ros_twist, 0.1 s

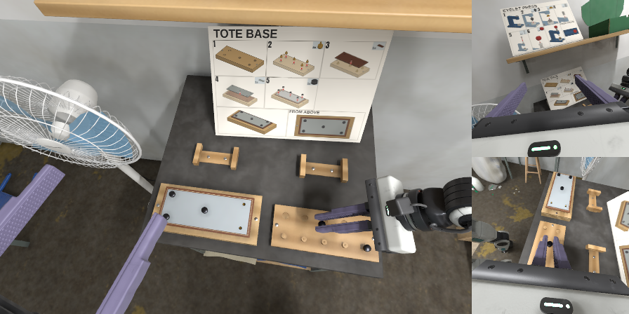R 423 -161 95, 24 62 -75, 93 -37 -1, 15. L 488 148 424, 75 -65 -7, -66 -75 -7, 128. Base. Camera 364 10 691, 42 -6 -90, -31 -95 -8

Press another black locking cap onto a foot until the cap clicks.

right_twist: {linear: {x: 0.140, y: 0.184, z: 0.003}, angular: {x: 0.01, y: 0.03, z: -0.14}}
right_gripper: {position: 0.000}
left_twist: {linear: {x: 0.000, y: 0.000, z: 0.000}, angular: {x: 0.00, y: 0.00, z: 0.00}}
left_gripper: {position: 0.128}
cmd_vel: {linear: {x: 0.000, y: 0.000}, angular: {z: 0.00}}
